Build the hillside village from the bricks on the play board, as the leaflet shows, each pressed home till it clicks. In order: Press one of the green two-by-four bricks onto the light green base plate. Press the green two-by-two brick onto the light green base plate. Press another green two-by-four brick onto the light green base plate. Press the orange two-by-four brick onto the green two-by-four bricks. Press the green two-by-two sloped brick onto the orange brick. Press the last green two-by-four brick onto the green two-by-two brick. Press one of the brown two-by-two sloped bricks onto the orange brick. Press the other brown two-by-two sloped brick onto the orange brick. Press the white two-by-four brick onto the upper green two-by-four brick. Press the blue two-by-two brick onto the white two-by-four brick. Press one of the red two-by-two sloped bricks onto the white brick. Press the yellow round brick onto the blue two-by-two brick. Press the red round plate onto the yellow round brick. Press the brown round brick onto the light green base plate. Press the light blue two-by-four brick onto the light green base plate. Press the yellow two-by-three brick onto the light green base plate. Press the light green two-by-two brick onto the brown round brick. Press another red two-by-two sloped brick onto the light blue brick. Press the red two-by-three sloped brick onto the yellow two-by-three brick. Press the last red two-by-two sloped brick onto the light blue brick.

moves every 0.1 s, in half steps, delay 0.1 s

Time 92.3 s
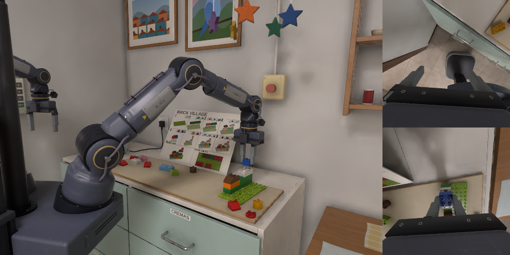C510 R558575488500600500574500433031e497490446 L340549516500600500598500479110e312463448

R498508500502500500500
R498518500
R498518498
R498510498
hold
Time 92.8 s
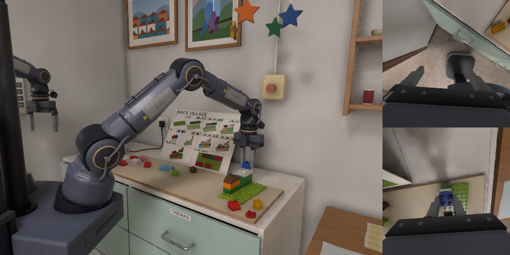C510 R558579488500600500574500433031e498490446 L340549516500600500598500479110e312463448

hold
R498514500
R498526500
R498524498
R498520498
R498512498
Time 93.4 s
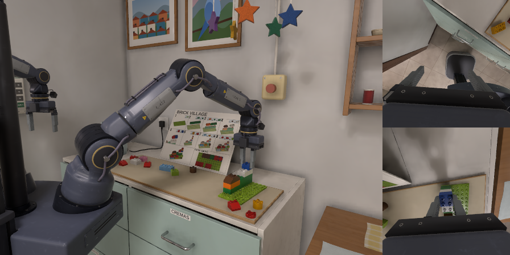C510 R558580488500600501574500433031e498491447 L340549516500600500598500479110e312463448

R498502498
hold
hold
R498500498
hold
R498500498500500500510
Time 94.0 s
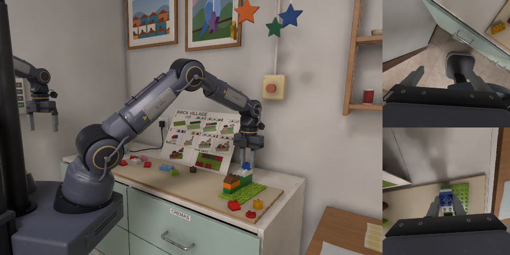C510 R558580488500600500574500433031e498491446 L340549516500600500598500479110e312463448

hold
hold
hold
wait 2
R498492498
R495466492500496500500
